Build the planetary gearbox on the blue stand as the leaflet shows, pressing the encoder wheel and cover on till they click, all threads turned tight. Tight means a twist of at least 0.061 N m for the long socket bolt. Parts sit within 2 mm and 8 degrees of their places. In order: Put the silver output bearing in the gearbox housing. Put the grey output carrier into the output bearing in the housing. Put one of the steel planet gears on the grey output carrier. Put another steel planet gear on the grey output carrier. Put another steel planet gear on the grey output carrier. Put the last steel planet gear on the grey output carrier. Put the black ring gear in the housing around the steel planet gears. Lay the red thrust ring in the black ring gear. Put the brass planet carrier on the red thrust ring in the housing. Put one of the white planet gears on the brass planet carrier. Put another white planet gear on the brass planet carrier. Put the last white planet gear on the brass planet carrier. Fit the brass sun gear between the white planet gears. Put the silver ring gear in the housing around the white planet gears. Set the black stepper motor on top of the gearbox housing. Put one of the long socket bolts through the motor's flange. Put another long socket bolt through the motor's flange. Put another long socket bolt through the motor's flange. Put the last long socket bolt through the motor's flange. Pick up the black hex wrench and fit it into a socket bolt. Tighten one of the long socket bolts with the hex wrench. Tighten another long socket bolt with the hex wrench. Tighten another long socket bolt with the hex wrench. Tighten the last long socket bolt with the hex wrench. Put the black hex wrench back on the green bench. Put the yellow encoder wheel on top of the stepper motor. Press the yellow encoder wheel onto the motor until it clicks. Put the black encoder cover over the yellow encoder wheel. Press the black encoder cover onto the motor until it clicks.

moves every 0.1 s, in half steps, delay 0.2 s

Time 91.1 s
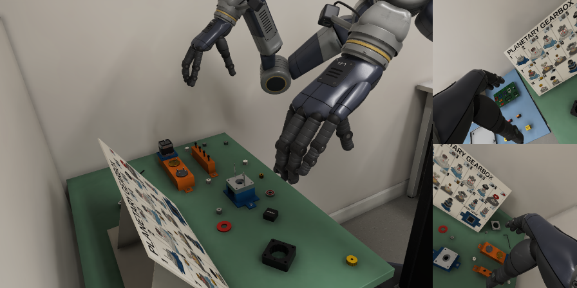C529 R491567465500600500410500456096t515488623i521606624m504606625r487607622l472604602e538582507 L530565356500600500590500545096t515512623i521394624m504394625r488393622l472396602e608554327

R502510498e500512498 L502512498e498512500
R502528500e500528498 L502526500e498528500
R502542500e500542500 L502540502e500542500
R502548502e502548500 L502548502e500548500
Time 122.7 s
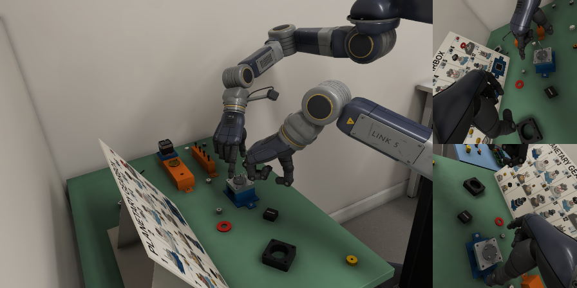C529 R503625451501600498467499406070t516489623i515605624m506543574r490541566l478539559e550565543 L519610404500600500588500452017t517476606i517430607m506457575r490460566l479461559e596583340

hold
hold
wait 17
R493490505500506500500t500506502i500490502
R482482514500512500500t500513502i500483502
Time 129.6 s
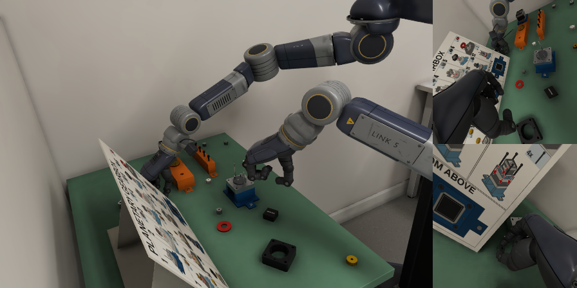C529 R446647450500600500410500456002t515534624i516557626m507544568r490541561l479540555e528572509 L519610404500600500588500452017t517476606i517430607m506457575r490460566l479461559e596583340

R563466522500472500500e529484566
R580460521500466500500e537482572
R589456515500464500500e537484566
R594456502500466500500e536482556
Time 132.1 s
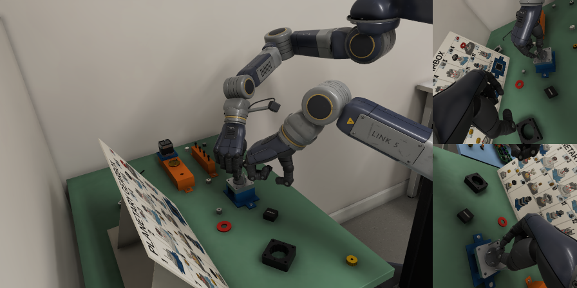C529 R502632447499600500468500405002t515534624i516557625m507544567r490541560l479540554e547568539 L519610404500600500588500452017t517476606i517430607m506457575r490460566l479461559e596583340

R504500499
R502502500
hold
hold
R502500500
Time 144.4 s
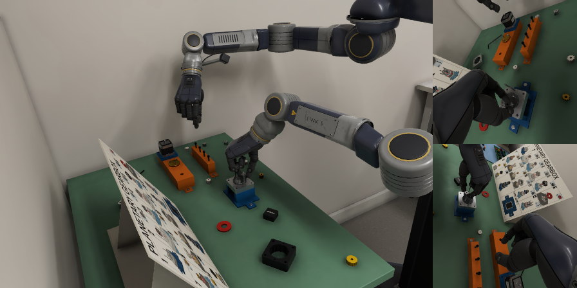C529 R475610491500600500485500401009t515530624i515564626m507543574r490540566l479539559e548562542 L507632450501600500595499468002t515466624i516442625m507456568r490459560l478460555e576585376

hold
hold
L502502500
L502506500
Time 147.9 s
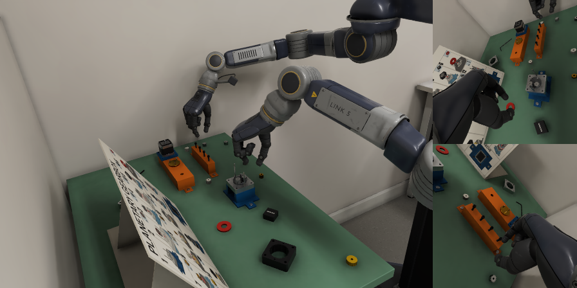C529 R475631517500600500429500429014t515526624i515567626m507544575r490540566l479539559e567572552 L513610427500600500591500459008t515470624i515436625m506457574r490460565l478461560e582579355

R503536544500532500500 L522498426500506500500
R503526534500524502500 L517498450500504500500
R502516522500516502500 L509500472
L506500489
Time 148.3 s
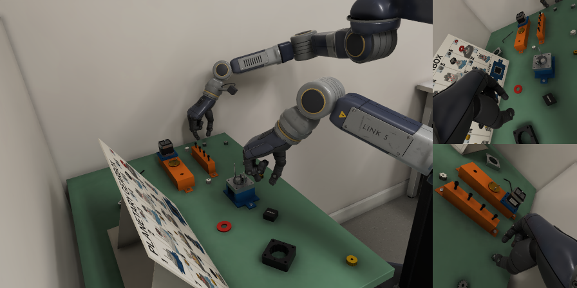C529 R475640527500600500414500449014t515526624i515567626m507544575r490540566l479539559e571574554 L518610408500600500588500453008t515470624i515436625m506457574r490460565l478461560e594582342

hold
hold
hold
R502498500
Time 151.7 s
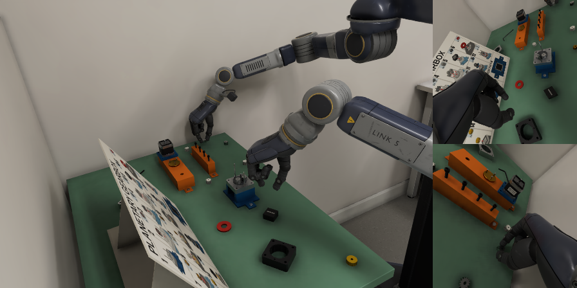C529 R475644529500600500411500455002t514533625i516557626m507544568r490541560l479540555e572576554 L519610404500600500588500453008t515470624i515436625m506457574r490460565l478461560e596583340

R519448423500478500500e490472502
R524444414500474500500e482466500
R527446409500472498500e479472496
R527450409500470498500e478478494
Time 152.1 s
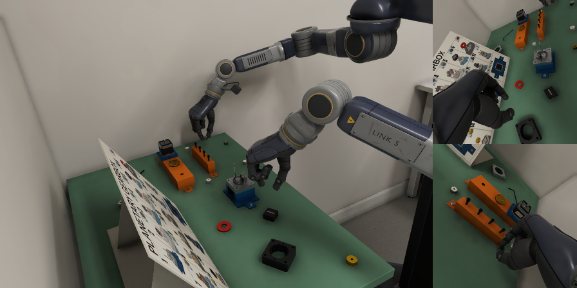C529 R478634515500600500418500443002t514533625i516557626m507544568r490541560l479540555e572571554 L519610404500600500588500453008t515470624i515436625m506457574r490460565l478461560e596583340

R529454409500468500500t503507498r500501499l500500499e474480491
R532460406498470500500e476484491
R534466404498474500500e471484487
R538474403500478500500e466484484
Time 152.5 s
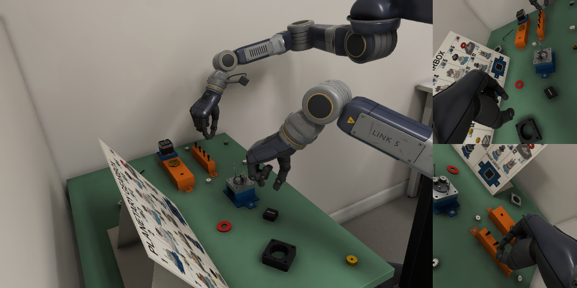C529 R484624495500600501433500426002t515533625i516557626m507544568r490541560l478540554e567565554 L519610404500600500588500453008t515470624i515436625m506457574r490460565l478461560e596583340

R542484402500478500500e464492481
R546494403500476500500e463498479
R549502405500472500500e458502474
R550508413498472500500e462504475 L502500500
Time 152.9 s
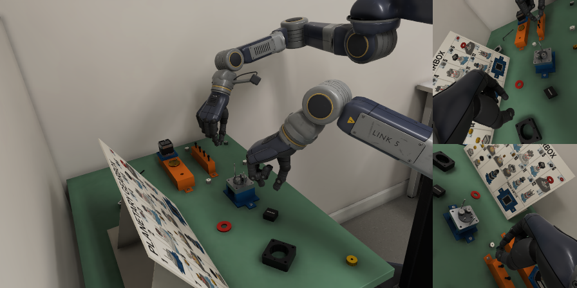C529 R492619474500600500447500415002t516533625i516557626m507544568r490542559l478540554e561562551 L519610404500600500588500453008t515470624i515436625m506457574r490460565l478461560e596583340

R548510421498476500500
R540516443500482500500
R529522470500490500500
R518526490498494498500
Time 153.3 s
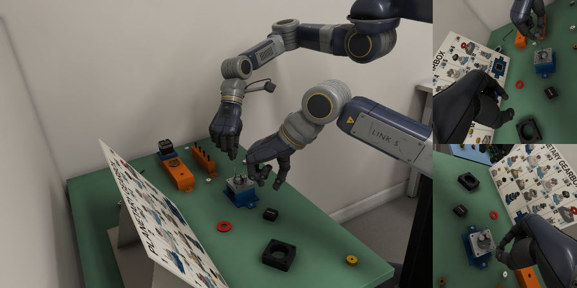C529 R502622456500600500464500407002t516533625i516557626m507544568r490542559l478540554e553562545 L519610404500600500588500453008t515470624i515436625m506457574r490460565l478461560e596582340

R510526500
R504524501500500500500t500507498
R502520500
R504516499e495504495
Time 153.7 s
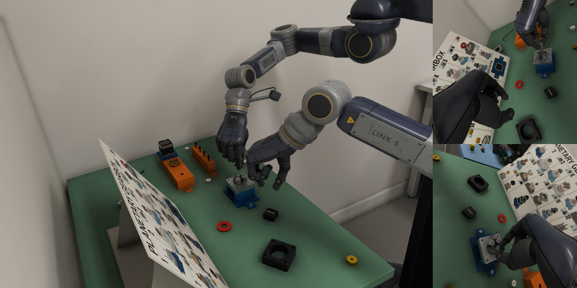C529 R505627454501600500468500405002t516533625i516557626m507544568r490542559l478540554e552566544 L519610404500600500588500453008t515470624i515436625m506457574r490460565l478461560e596582340

hold
hold
hold
R504502499498500502500
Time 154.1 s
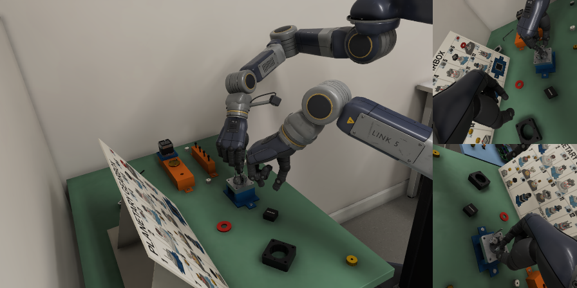C529 R505630454501600500468500405002t515534625i516557626m507544568r490542559l478540554e552567544 L519610404500600500588500453008t515470624i515436625m506457574r490460565l478461560e596583340

R504506499497500505500
R504506499
hold
R502500498
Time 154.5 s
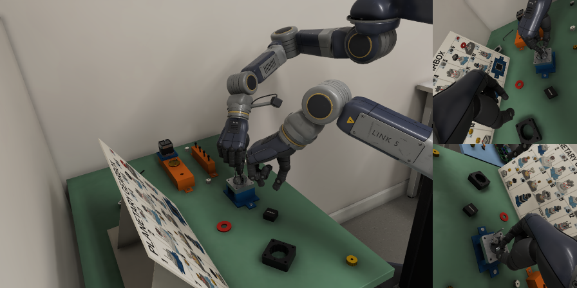C529 R505631454499600499468498405002t515534625i516557626m507544568r490542559l478540554e553568545 L519610404500600500588500453008t515470624i515436625m506457574r490460565l478461560e596583340

R502502498
hold
R502500502
hold
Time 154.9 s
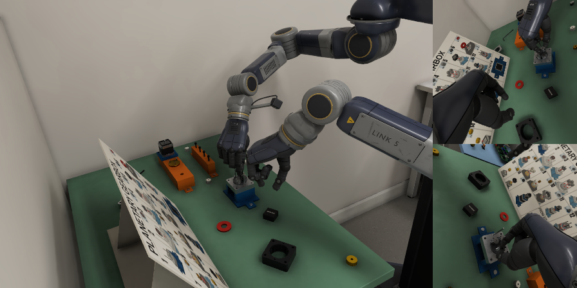C529 R505632454499600499468498405002t515534624i516557626m507544568r490542559l478540554e553569544 L519610404500600500588500453008t515470624i515436625m506457574r490460565l478461560e596583340

R502500500t503507498
R504502497
R504504497
hold
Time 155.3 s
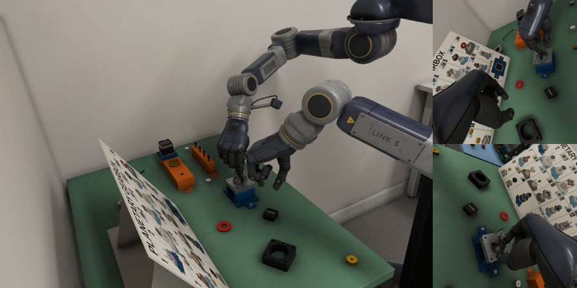C529 R505632454499600499468498405002t515534624i516557626m507544568r490542559l478540554e553569545 L519610404500600500588500453008t515470624i515436625m506457574r490460565l478461560e596583340

hold
hold
Rt500503499i500497499
Rt499500500i500499500
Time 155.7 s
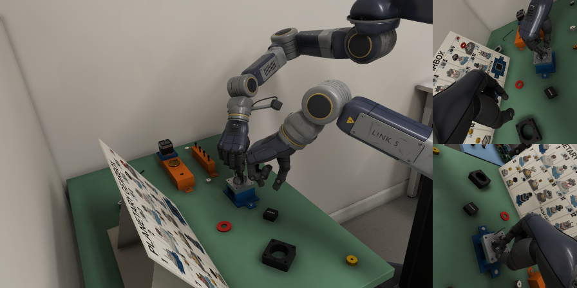C529 R505633454499600499468498405002t516533624i516557626m507544568r490542559l478540554e553569544 L519610404500600500588500453008t515470624i515436625m506457574r490460565l478461560e596583340

Rt500499500i500502500
Rt501497500i500503500
Rt501496500i500504500
Rt500496500i499506500m500500502r500500502l500500501
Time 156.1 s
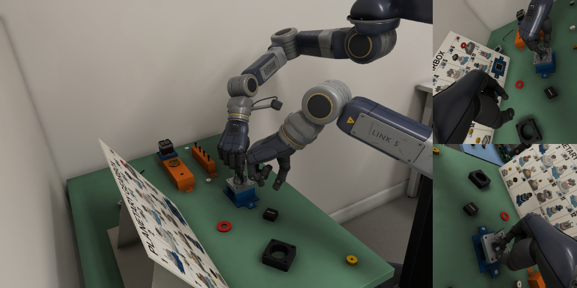C529 R505633454499600499468498405004t515532625i516558626m507544568r490542559l478540554e553569544 L519610404500600500588500453008t515470624i515436625m506457574r490460565l478461560e596583340

Rt499499500m500499503r500498503l500499503
Rt499501500m500500505r500498503l501498503
Rm500499503r500499503l501499503
Ri500501500m500500502
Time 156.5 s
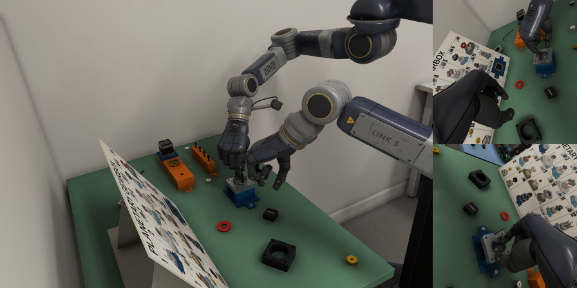C529 R505633454499600499468498405009t516528625i515563626m507543570r490540562l478540556e553569544 L519610404500600500588500453008t515470624i515436625m506457574r490460565l478461560e596583340

Rm499500502r500500502l500500502
Rr500500502
hold
Ri499502500
hold
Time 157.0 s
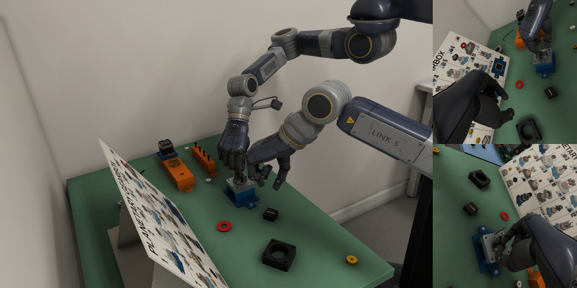C529 R505633454499600499468498405008t515530625i516563626m506543574r490540565l479539559e553569544 L519610404500600500588500453008t515470624i515436625m506457574r490460565l478461560e596583340

R502492500 L507498493
R502482500i499502500 L513498481
R504472499i500500499 L520500466500502500500
R504468499i500499500 L525500450
R502466500e496480501 L527498450e537504472
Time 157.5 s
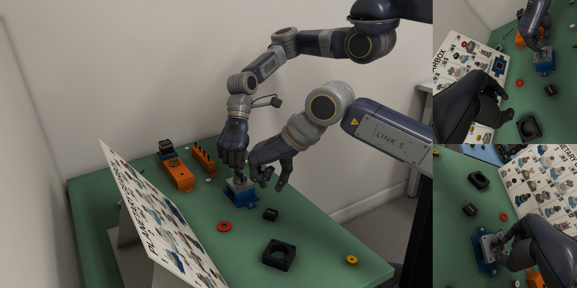C529 R505631454499600499468498405009t515530625i515565625m506543574r490540566l479539559e553568545 L520610401500600500588500452008t515470624i515436625m506457574r490460565l478461560e597583339

R503468504e498478500 L521498461
R501472516500502500500 L514498477
R497482535500506500500
R494492560500512498500
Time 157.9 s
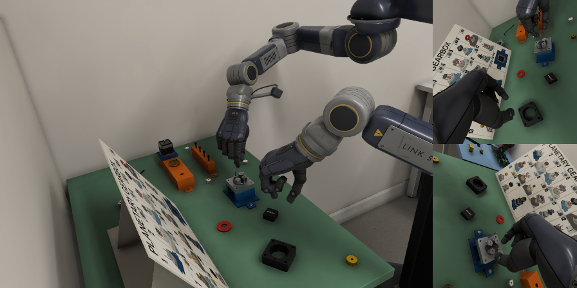C529 R505624455498600499468498405009t515530625i515564626m506543574r490540566l479539559e553564545 L525610392500600500588500452008t515470624i515436625m506457574r490460565l478461560e605584333

R490498585500516498500e553500532
R488506602500520500500
R488512606502520500500
R488516606502520500500e560512523
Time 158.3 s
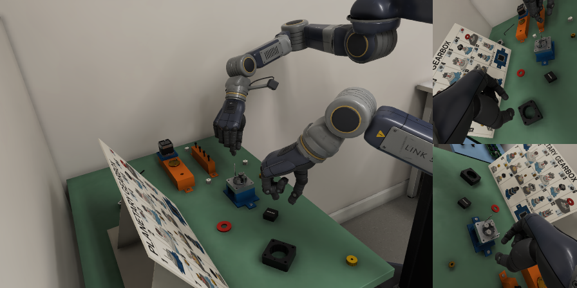C529 R503622470499600499459498409009t515530625i515564626m506543574r490540566l479539559e562564551 L525610392500600500588500452008t515470624i515436625m506457574r490460565l478461560e605584333

R486520607502520500500e554514518
R488526604502522500500e552516514 L502500498
R488530602500522500500e545518510
R488532602500520500500e536518505
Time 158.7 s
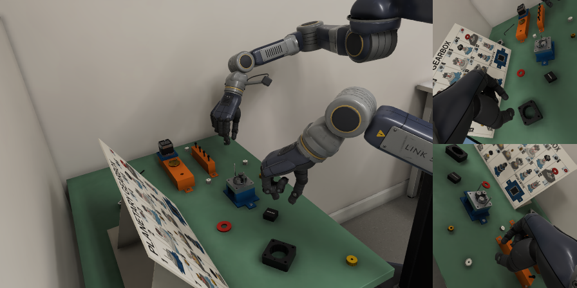C529 R499627493499600499445499416009t515530625i515564626m506543574r490540566l479539559e576567557 L525610392500600500588500452008t515470624i515436625m506457574r490460565l478461560e605584333

R489538602502520500500e529522502
R490540596502520500500e522524500
R489540590502520500500e514524497
R492534573502516500500e507520496
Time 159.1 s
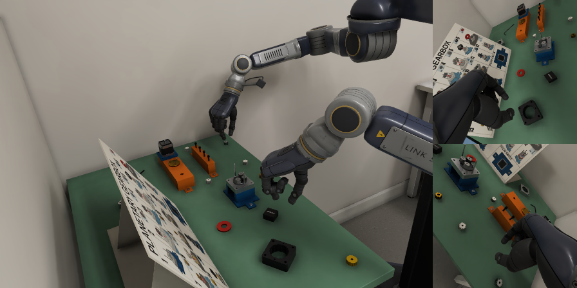C529 R496635516500600500432499426009t515530625i515564626m506543574r490540566l479539559e585572558 L525610392500600500588500452008t515470624i515436625m506457574r490460565l478461560e605584333

R496524550502510500500e504514497
R499512527500506500500e500506498
Re496502499
hold
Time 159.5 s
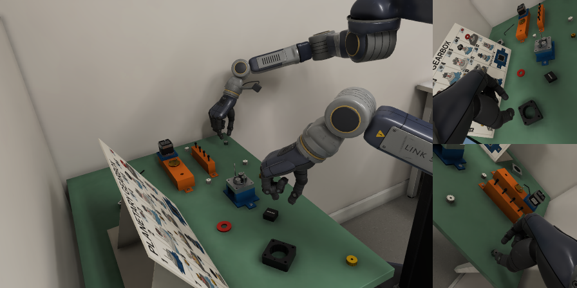C529 R495642530500600500425500434009t515530625i515564626m506543574r490540566l479539559e587576558 L525610392500600500588500452008t515470624i515436625m506457574r490460565l478461560e605584333

hold
hold
R500506500502500502500t500497500i500503500
R500516498
R502520498i500503500
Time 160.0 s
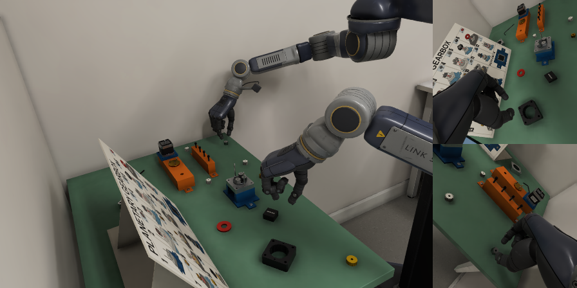C529 R495642530500600500425500434009t515530625i515564626m506543574r490540566l479539559e587576557 L525610392500600500588500452008t515470624i515436625m506457574r490460565l478461560e605584333

R502520500
R504518499
R504514499
R502508500
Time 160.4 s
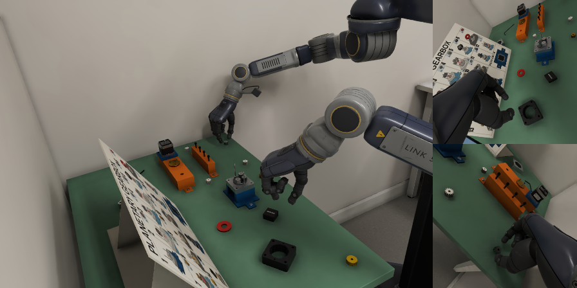C529 R494646530500600501425500434013t515527625i515567626m506543574r490540566l479539559e587579557 L525610392500600500588500452008t515470624i515436625m506457574r490460565l478461560e605584333

R502502500
hold
hold
Rt500507500i500495500
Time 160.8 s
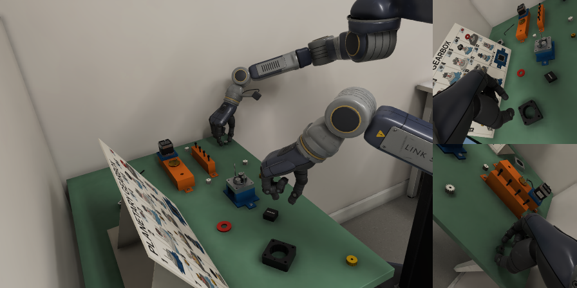C529 R494649530500600501425500434013t515527625i515567626m506543574r490540566l479539559e587580556 L525610392500600500588500452008t515470624i515436625m506457574r490460565l478461560e605584333

hold
Rt500506500i500495500
Rt500506500i500494500
Rt500505500i500494500
Rt500506500i501494500
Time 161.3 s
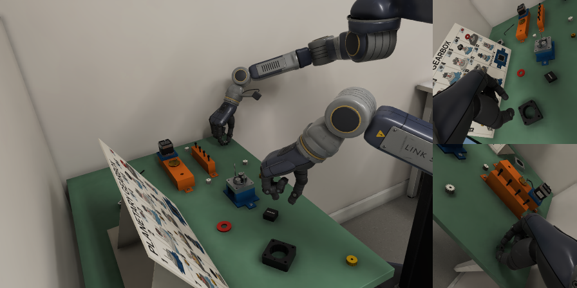C529 R494649530500600501425500434004t515533625i516562626m506543574r490540566l479539559e587580556 L525610392500600500588500452008t515470624i515436625m506457574r490460565l478461560e605584333

Rt500504498i501495498
Rt501506497i501494497m500500497r500501498l500501498
Rr500500497
Rm501500497l501500497
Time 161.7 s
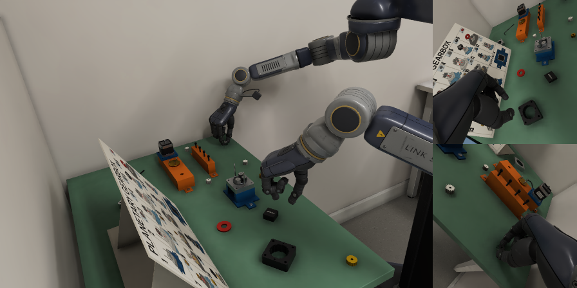C529 R494648530500600501425500434001t515535625i516559626m506543574r490540565l479539559e587580556 L525610392500600500588500452008t515470624i515436625m506457574r490460565l478461560e605584333

Rm501500497r500500497l501501498
hold
Rt500505499i501495499m500500497l500501498
R502492500r500501498
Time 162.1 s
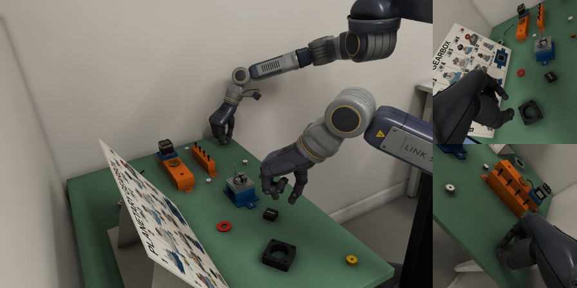C529 R494649530500600501425500434001t515536624i516559625m507544570r490540562l479540556e587580556 L525610392500600500588500452008t515470624i515436625m506457574r490460565l478461560e605584333

R502482498
R503474493
R506470487500504500500e505478507
R509466472500512500500e510468510
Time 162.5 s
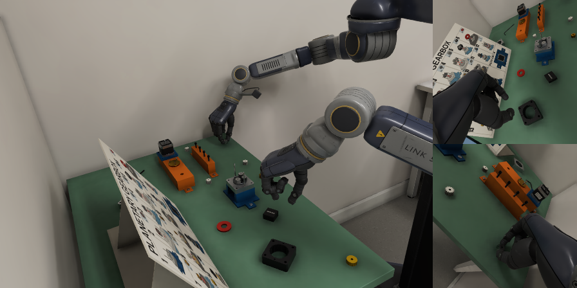C529 R494646530500600500425500434001t515535624i516559626m507544568r490541560l479540554e587580556 L525610392500600500588500452008t515470624i515436625m506457574r490460565l478461560e605584333

R512460449500520500500e506456511
R516452427500528500500e502438512
R518450417500532500500
R519452411498534500500
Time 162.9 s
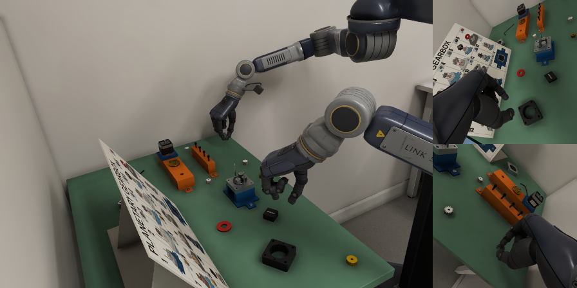C529 R496639522500600501418500443001t515535624i516559626m507544568r490541560l479540554e589573558 L525610392500600500588500452008t515470624i515436625m506457574r490460565l478461560e605584333

R517456409498534500500e469462498 Le500500500
R514460407498534500500e460496492
R514462404500534500500e440506487
R513464400500536500500
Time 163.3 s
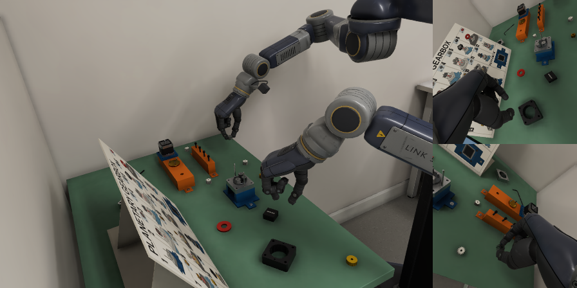C529 R499629503500600501407500464001t515535624i516559626m507544568r490541560l479540554e585560559 L525610391500600500588500452008t515470624i515436625m506457574r490460565l478461560e605584333

R512468396500536500500
R510472396500536500500
R511478398500536500500e375514427
R510484404500538500500e379506414
